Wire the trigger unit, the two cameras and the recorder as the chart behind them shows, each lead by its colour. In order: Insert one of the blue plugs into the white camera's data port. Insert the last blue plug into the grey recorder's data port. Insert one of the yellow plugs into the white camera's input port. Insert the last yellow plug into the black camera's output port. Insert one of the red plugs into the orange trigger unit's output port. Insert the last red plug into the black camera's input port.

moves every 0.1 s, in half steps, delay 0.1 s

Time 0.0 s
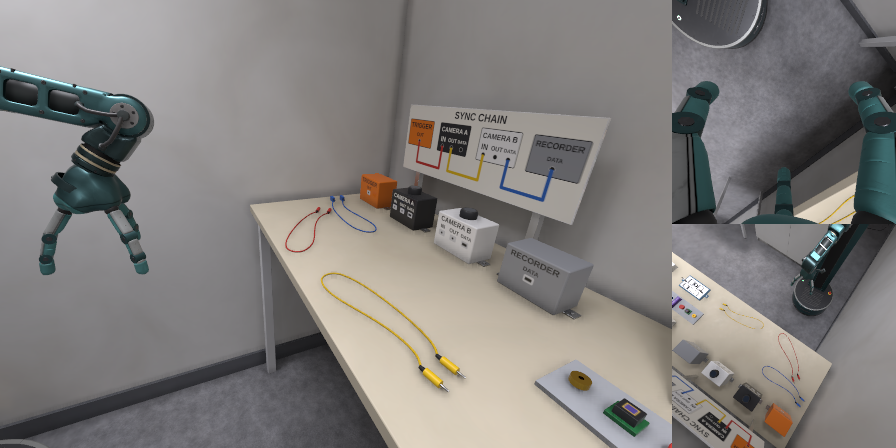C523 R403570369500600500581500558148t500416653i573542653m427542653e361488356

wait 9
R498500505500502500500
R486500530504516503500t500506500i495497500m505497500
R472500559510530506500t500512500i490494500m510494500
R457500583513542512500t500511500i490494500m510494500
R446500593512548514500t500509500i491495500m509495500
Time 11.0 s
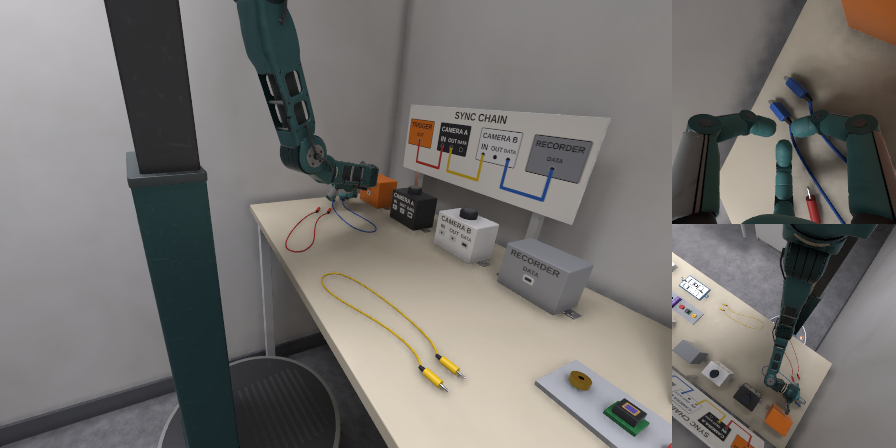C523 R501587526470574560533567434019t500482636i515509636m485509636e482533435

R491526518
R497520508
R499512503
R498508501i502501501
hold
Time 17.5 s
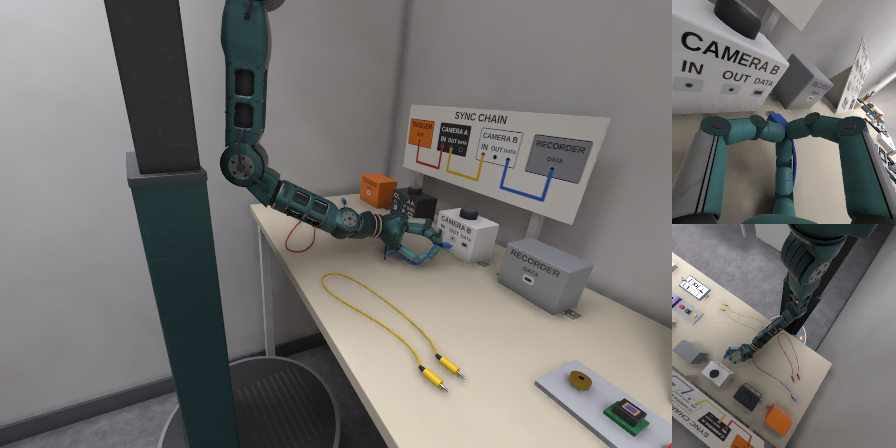C523 R568581418593513467468490406005t500492634i510506638m489506638e453536415

R498500501t500500501i493496495m508495494
Rt500499502i494496496m507496495
Rt500499501i493496495m508495494
R513500503499498498500t500500501
R526498507500496496500
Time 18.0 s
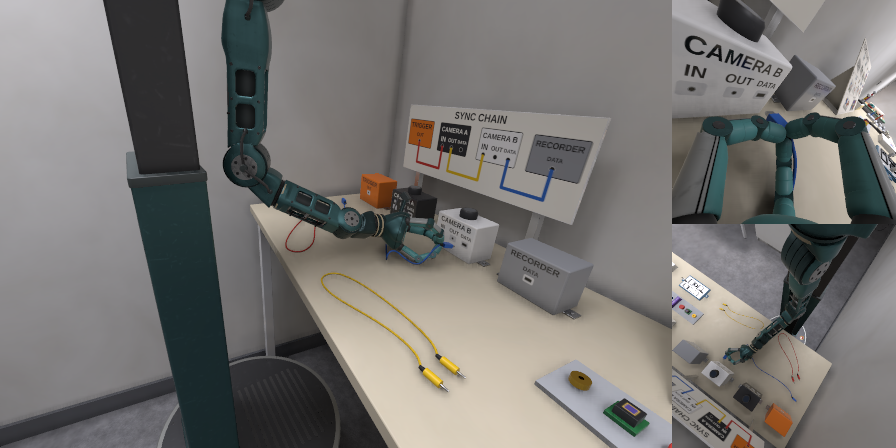C523 R569581419593513467468490406004t500493634i509505638m489506638e454536415

R530496510500496496500
R525496510
R520500508
R515502503
R512504501
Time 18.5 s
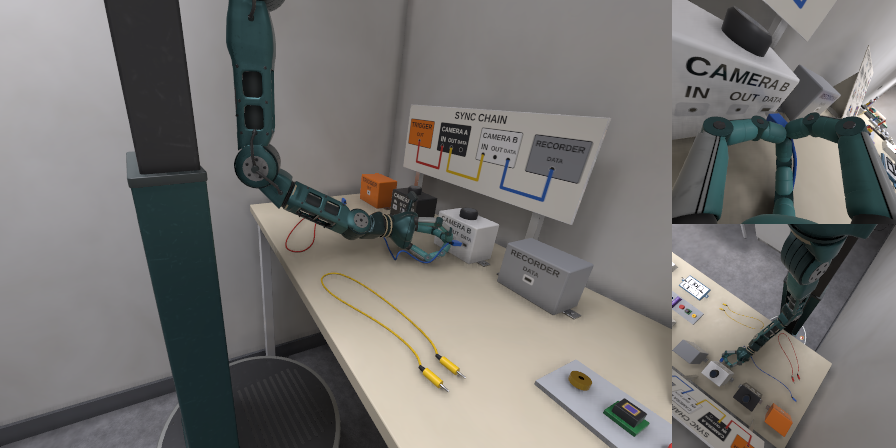C523 R575580421594511469470490405004t500493634i509505638m489506638e460537416

R509504500
R507502501
R505500502i492495494m509495493
Rt500501500i491495494
Ri491495493m510494493
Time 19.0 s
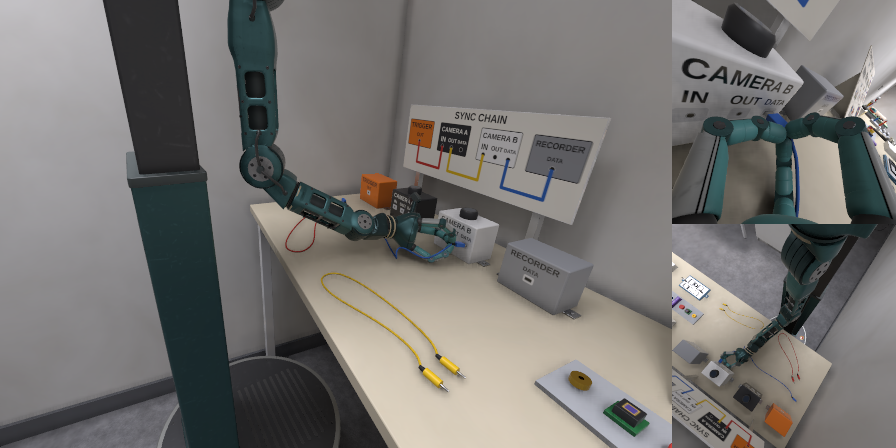C523 R577581421594511469470490405003t500493634i509505638m489506638e462537416

hold
Ri490494493
Ri491495493
R505500502i491495494m509495493
R506502504i492495494
R506504504501500506500t500499501m509495494
R508506503504500512500i492496495
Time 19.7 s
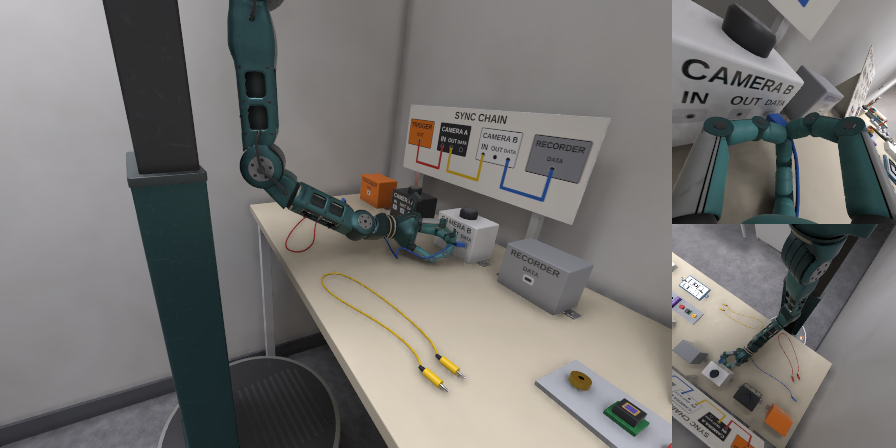C523 R577581421594511469470490405003t500494633i509505638m489506638e463537416

R508506503506502515500m508496495
R508508503507504519500
R510506502507504514500
Rm507496495
hold
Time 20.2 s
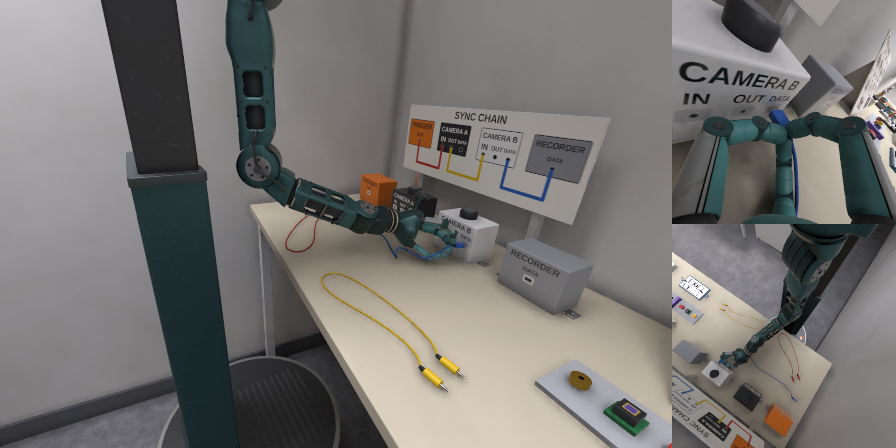C523 R577583421592524468469491405003t500494633i510506638m490506638e461537416

hold
R506508504498502510500t500498502i493496495m506496495
R505510502499506516500t500495503i497498497m502499497
R506508499498508514500t500490504i503502498m497502498
R505504497516510510500t500488504i505503499m495503498
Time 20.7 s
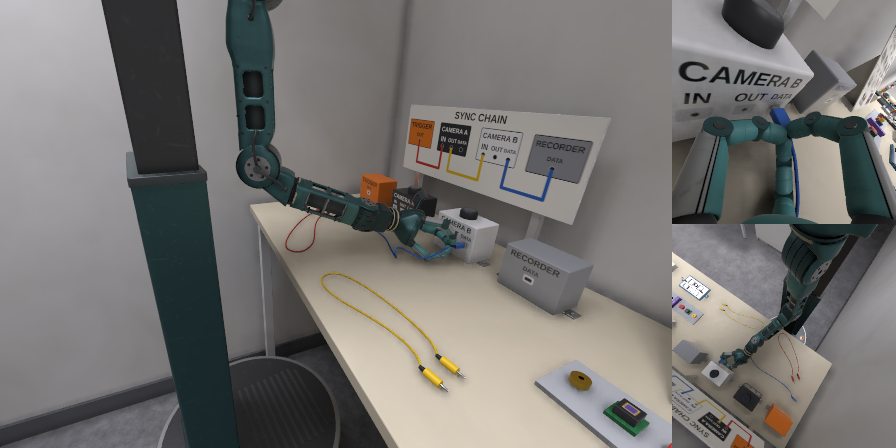C523 R576583421590528466468489406004t500494632i511506638m490506638e461537416

R503500496549516508500t500488505i505503499m495503498
R500498496571518506500t500495502i504502500m496503499
R497496495570514505500t500499500i502501500m498501500
R498494496564508501500
R498494496561506500500
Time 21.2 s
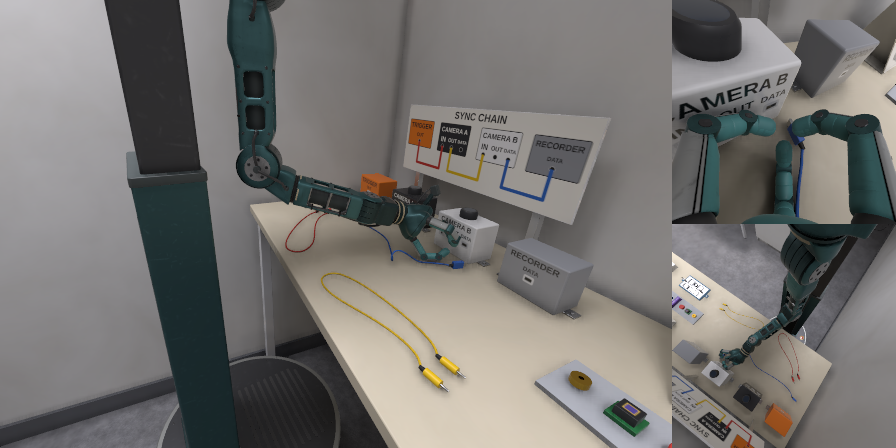C523 R577584421583547472457524413021t500481637i516509636m484509636e460537416

R503494496559504506500
R503494496557504516500
R503494496557502524500
R502498495558500529500
R503498492567500535500
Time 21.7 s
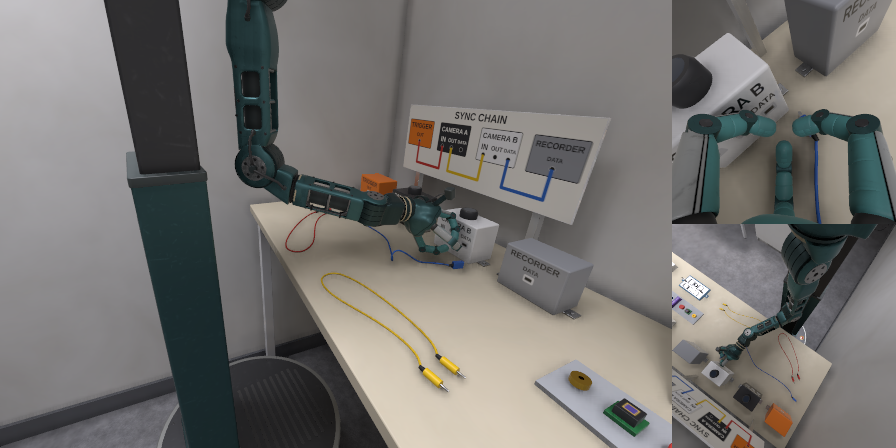C523 R577583421577563498449559437021t500482636i516509636m484509636e461537417

R504500494574500539500
R503500496554500526500
R502500499524500512500
R498500501
hold
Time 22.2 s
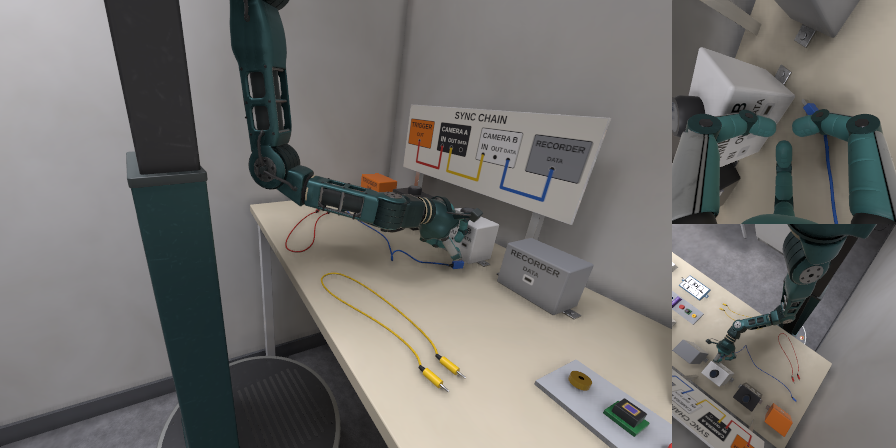C523 R577583420561573531435568468021t500482636i516509636m484509636e469537415

hold
hold
R496498497
R491492496
R478476489
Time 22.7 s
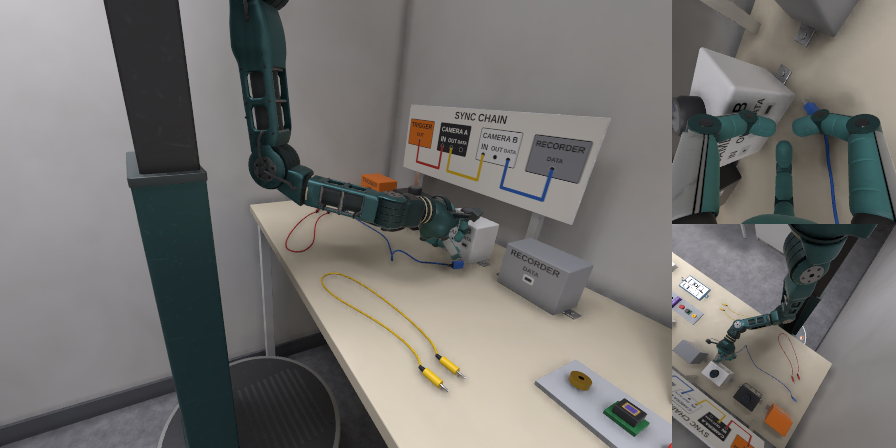C523 R577583420561573530434568468021t500482636i516509636m484509636e468537415

R468462485
R456452480
R455450478
R471466483
R490488494
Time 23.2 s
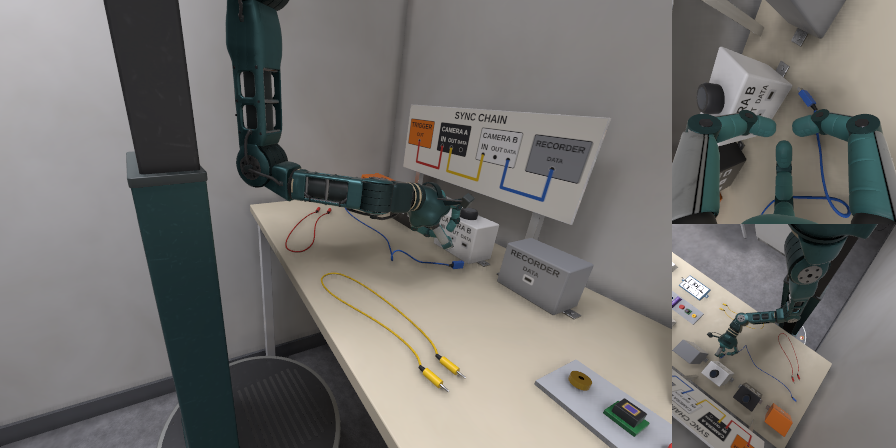C523 R568574416561573530435568468021t500482636i516509636m484509636e460537418

hold
hold
hold
hold
R501530488500510500500
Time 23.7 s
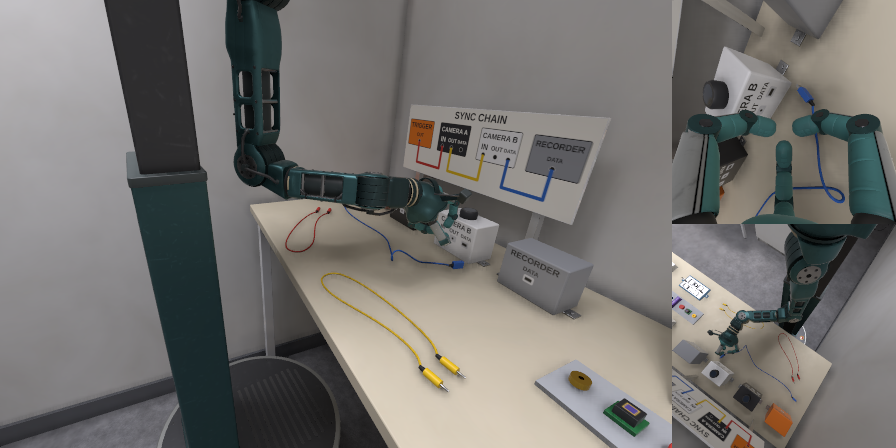C523 R567572415561573530434568468021t500482636i516509636m484509636e460537418

R503560480500518500500
R514572484499520503500
R527560491497516504500
R521536496499510503500
R508514498
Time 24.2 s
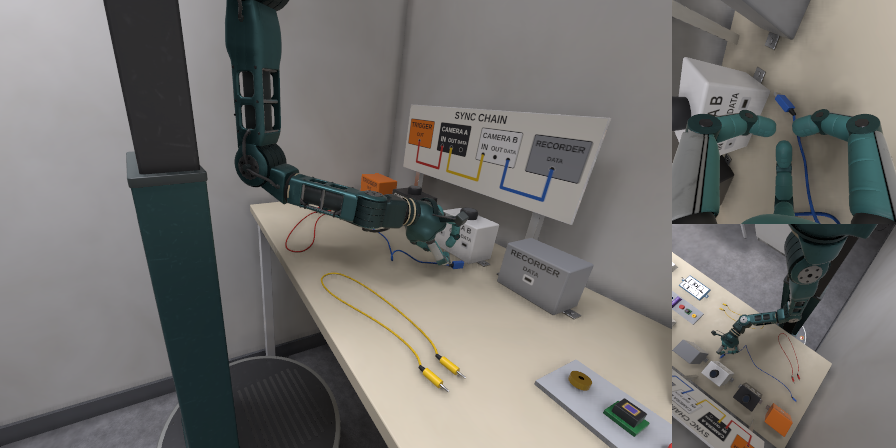C523 R570584412563574523430567475021t500482636i516509636m484509636e461537417

hold
hold
hold
hold
R519510506
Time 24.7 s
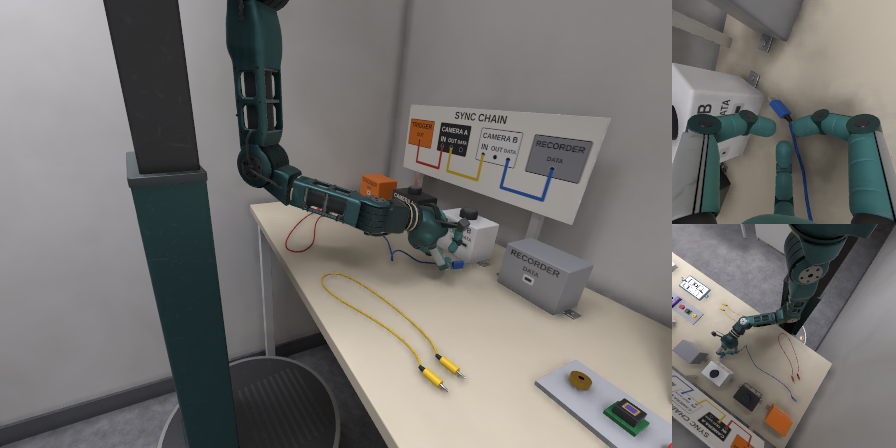C523 R571586412563574521429567477021t500482636i516509636m484509636e462537417

R535522511
R532528510
R519526506
R508518503
R503510501
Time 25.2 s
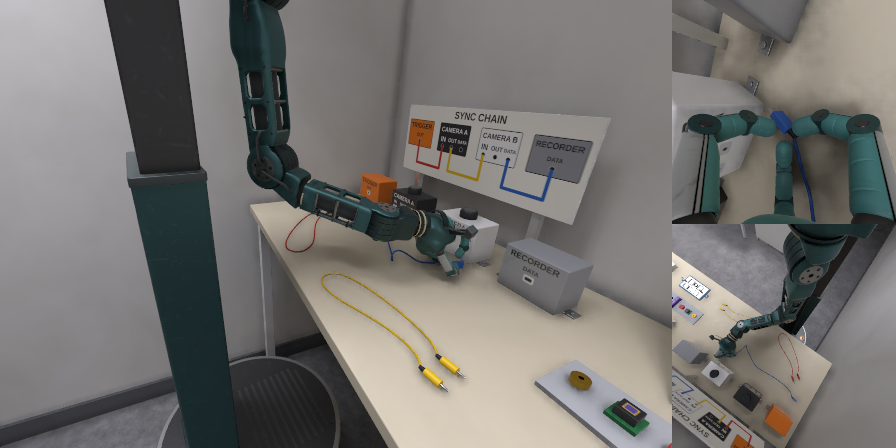C523 R576591414563574521429567477021t500482636i516509636m484509636e468537415

R500506500
hold
Rm501500500
Ri500500501
Rt500503501i498499501m502499501
R500504500t500505500i496498500m504498500
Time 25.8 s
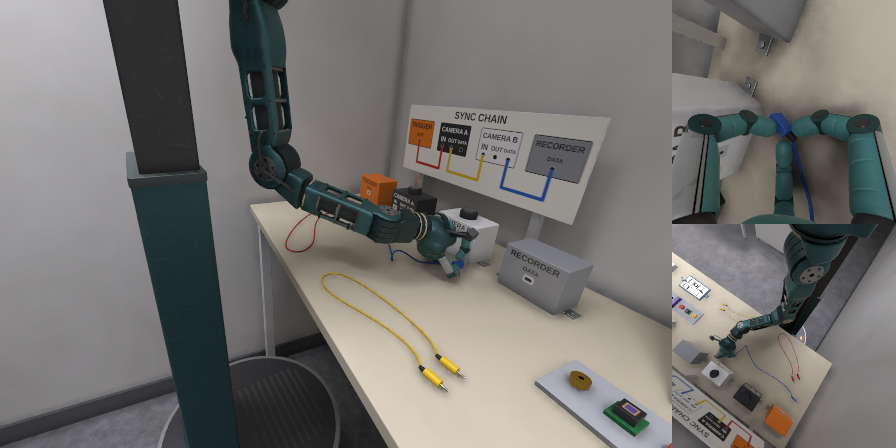C523 R577592414563574521430567477020t500482636i516509636m484509636e469536415

R501502502i496498500m504498500
Rt500505500i496498500m504498500
Rt500499500i496498500m504498500
Rt500499500i499500500m501500500
Rt500501498i497498497m503498497
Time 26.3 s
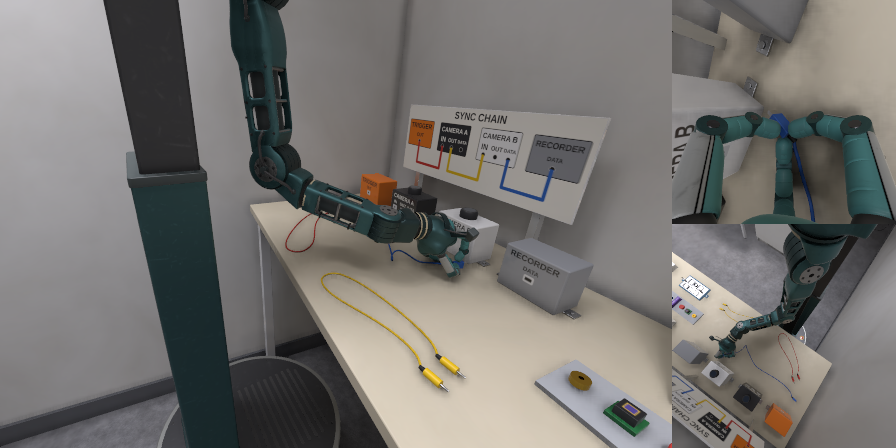C523 R577592414564574521430567477011t500487637i512507637m488507637e469536415

Rt500504498i495497496m505497496
hold
hold
hold
R498500501
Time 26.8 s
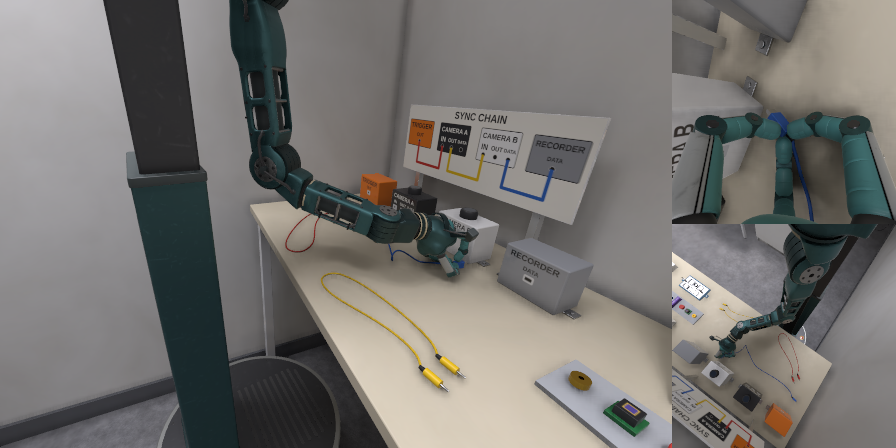C523 R577592414564574521430567477009t500487635i511506636m489506636e469536415

R498494501
R500482500
R502468499t500503499i495497497m505497496
R502462499m506496496
R500474500t500503498i494496495m507496495
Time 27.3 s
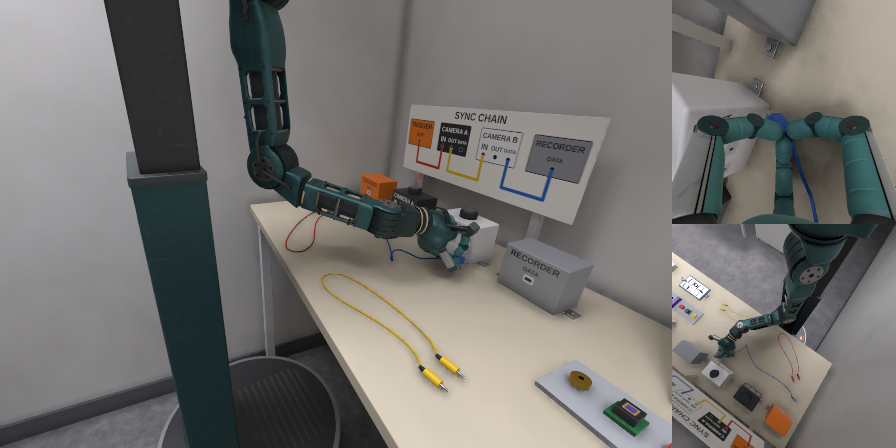C523 R577588414563574521429567477007t500489635i511506636m489506636e468537415

hold
Ri493496495
R500500500m508496495
Rt500502500
hold
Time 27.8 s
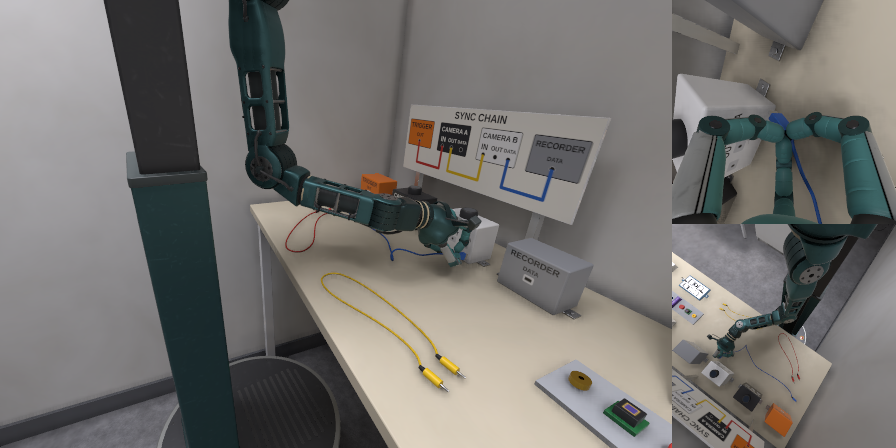C523 R577586414563574521429567477006t500491633i511506636m489506637e467537416

hold
R487488496485496492500
R471476492469494482500
R459466490456492475500
R455464491452492473500
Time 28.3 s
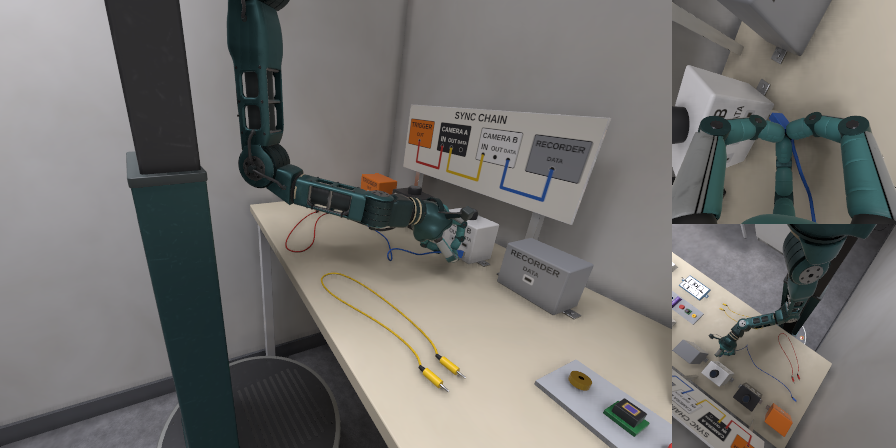C523 R573582412568572513435568465006t500491634i510506636m489506637e462537417

R457468491449490475500
R460476491448490477500
R466480495447490480500
R472482498447490480500
R479484502449488479500
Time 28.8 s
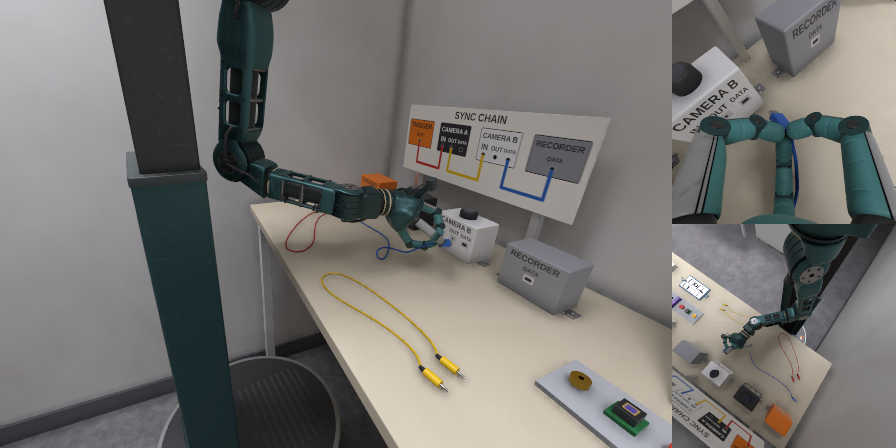C523 R563575410581557490453555432006t500491634i510506636m489506637e448535421

R485488506449488479500
R493494508447488480500
R498500510447488480500
R503508514446486483500
R508518516446484483500
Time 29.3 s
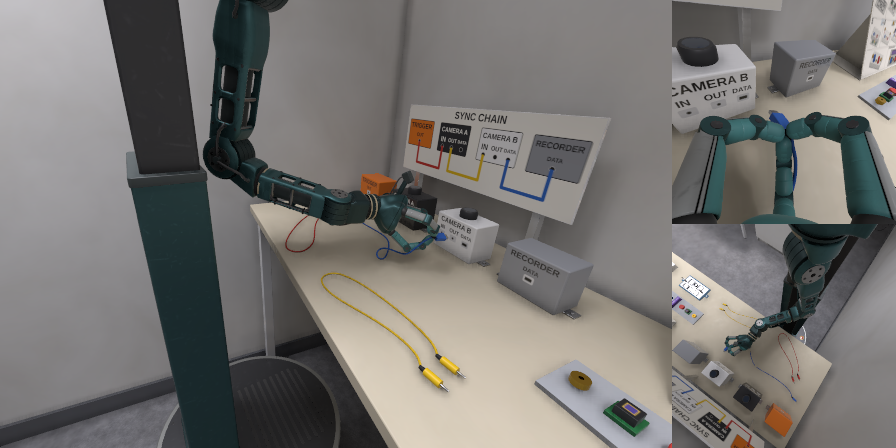C523 R561573412591534478468525408006t500491634i510506636m489506637e442534421

R518532522447484484500
R527542527451484487500
R538536530467488492500
R545522526
R540512520
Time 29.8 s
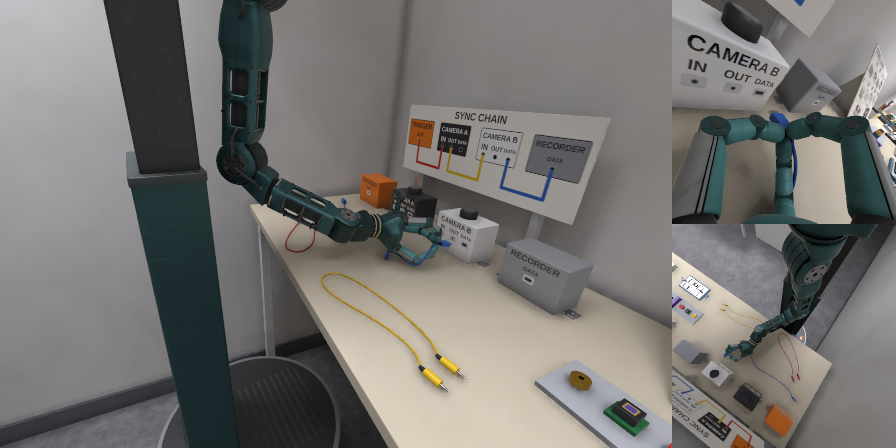C523 R567580418597515479481491402006t500491634i510506636m489506637e450536418

R527508513
R513504507
hold
hold
hold
R511498503496500500500
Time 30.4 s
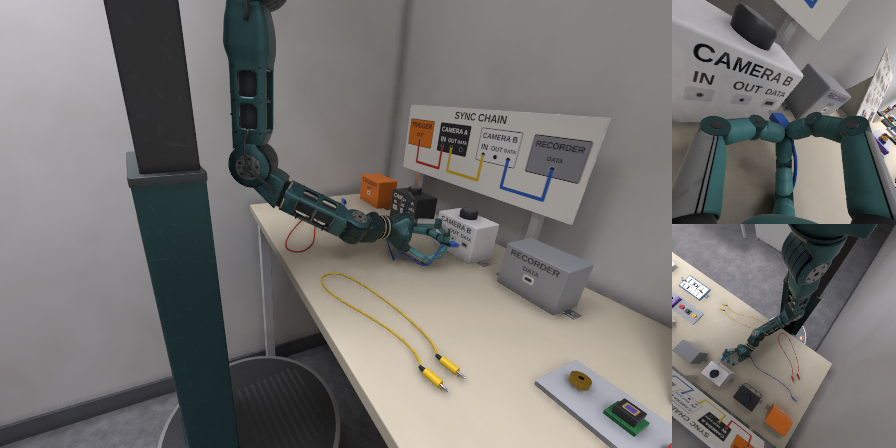C523 R572581420597516480481491402006t500491634i510506636m489506637e457536417

R519498506491498500500
R520500508
R515502503
R510504502
R508502498
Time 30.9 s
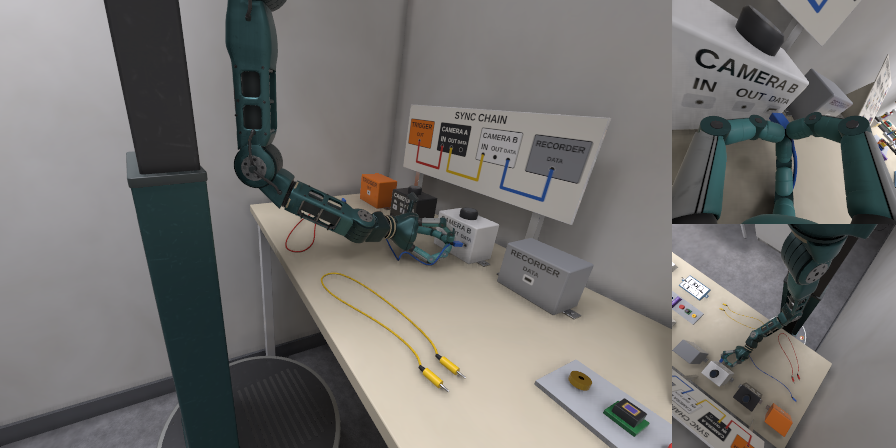C523 R576581421597515480482487403006t500491634i510506636m489506637e460537416

R504502500
R505500502m508495494
hold
hold
hold
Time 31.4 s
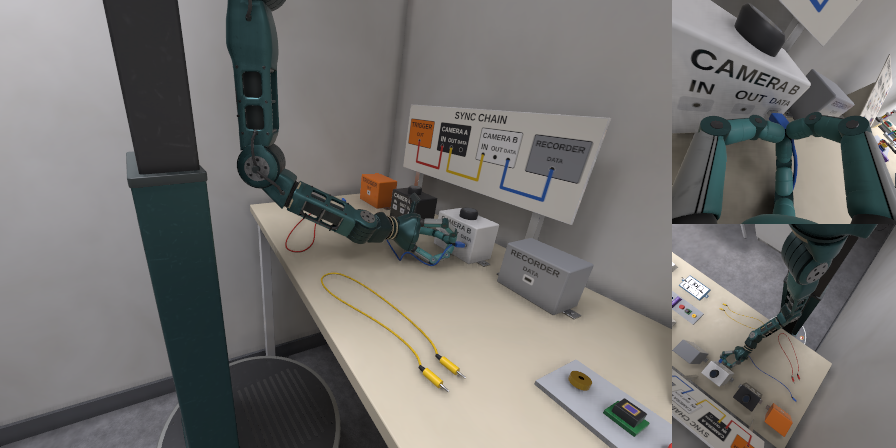C523 R577582421597515480482487403006t500491633i511506636m489506637e461537416

R505500502i493496496
Ri494496496m507496495
R508504503501500506500
R508506503504502512500t500500501i494497497
R508506503507502514500m506496496
R506506504508504516500
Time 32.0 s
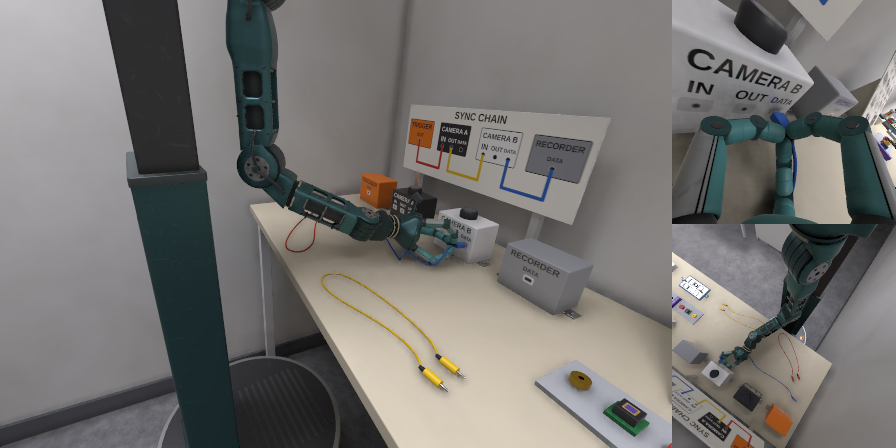C523 R577582421596520479481488403006t500492634i511506636m489507638e462537416

R505504502506504512500i495497497
hold
hold
hold
R505504502500506504500
